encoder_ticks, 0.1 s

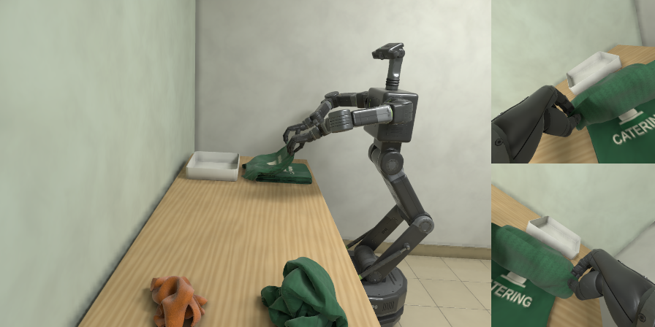R joints 78 61 -101 124 15 -57 92, 478 -207 169, 30 11 -95, 95 1 30, 1, tips 14 44 122, 16 61 125, 4 60 126, -13 53 122, -27 55 109. L joints 84 26 -108 116 20 -79 109, 475 25 169, 30 -10 -95, -95 -1 -30, 0, tips 20 -45 121, 16 -61 125, 4 -58 125, -12 -53 122, -28 -55 109. Torso joints 365. Base. Camera 682 1953 678, 2 -96 -29, -100 -4 5
2930,2742,901,3457,2218,1400,3091,1,14,44,122,16,61,125,4,60,126,-13,53,122,-27,55,109,3006,2343,823,3369,2271,1145,3284,0,20,-45,121,16,-61,125,4,-58,125,-12,-53,122,-28,-55,109,365,0,0,2048

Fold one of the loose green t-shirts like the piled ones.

2900,2749,887,3473,2188,1395,3111,0,20,73,106,19,38,116,5,48,120,-13,53,122,-27,55,110,2981,2338,808,3385,2257,1127,3303,0,20,-72,105,20,-38,116,5,-49,120,-12,-53,122,-28,-55,109,364,0,0,2048
